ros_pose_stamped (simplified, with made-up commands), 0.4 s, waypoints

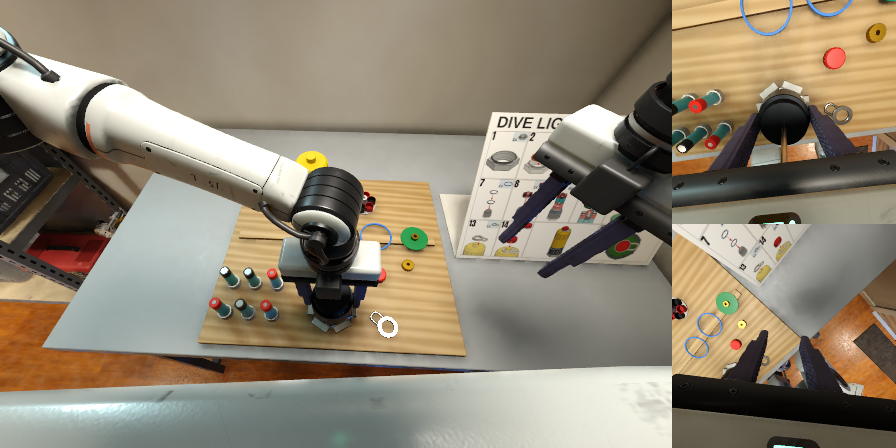R 301 -265 1025, 0 0 -100, -87 -50 0, 49. L 300 -1 869, 0 0 -100, -9 -100 0, 75. Base. Head -2 55. Camera 142 -3 1324, 57 -2 -82, -4 -100 0
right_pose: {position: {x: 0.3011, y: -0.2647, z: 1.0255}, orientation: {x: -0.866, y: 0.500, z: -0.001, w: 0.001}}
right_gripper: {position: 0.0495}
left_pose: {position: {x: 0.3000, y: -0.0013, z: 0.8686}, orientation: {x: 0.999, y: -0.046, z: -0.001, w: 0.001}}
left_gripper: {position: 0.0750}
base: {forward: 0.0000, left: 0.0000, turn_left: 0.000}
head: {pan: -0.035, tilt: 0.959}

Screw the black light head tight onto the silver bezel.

left_pose: {position: {x: 0.2998, y: -0.0013, z: 0.8686}, orientation: {x: 0.892, y: -0.453, z: -0.001, w: 0.001}}
left_gripper: {position: 0.0636}
head: {pan: -0.033, tilt: 0.958}
